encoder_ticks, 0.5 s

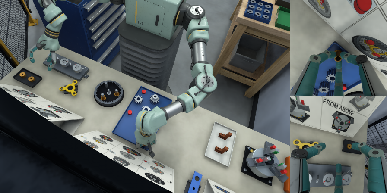R joints 82 67 -77 124 -157 104 -51, 523 -368 161, 56 -18 -81, -27 -96 3, 77, tips 0 -46 146, 40 23 146, -40 23 147. L joints 79 31 -82 66 -134 107 -17, 614 249 35, 0 0 -100, 95 -30 0, 14, tips 0 13 146, 14 -8 146, -14 -7 146. Torso joints 379. Base. Camera 886 322 896, -50 -18 -85, -44 89 7
2976,2806,1173,3460,258,3234,1463,77,0,-46,146,40,23,146,-40,23,147,2949,2404,1118,2801,526,3266,1853,14,0,13,146,14,-8,146,-14,-7,146,379,0,0,2048

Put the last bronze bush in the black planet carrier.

2978,2807,1173,3460,260,3235,1462,77,0,-47,146,40,23,146,-40,24,147,3017,2405,1118,2909,521,3364,1910,0,0,5,143,2,-1,140,-2,-1,140,378,0,0,2048
